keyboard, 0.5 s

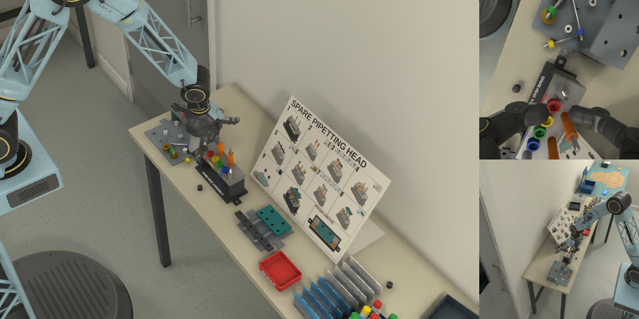R -93 1384 1380, 8 99 15, 51 -17 84, 24, tips 0 -25 158, 30 123 158, 0 22 160, -30 119 162. Base. Camera 1509, 0 72 69, 100 0 0

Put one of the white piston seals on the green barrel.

> a66 r10 w71 k3 q30
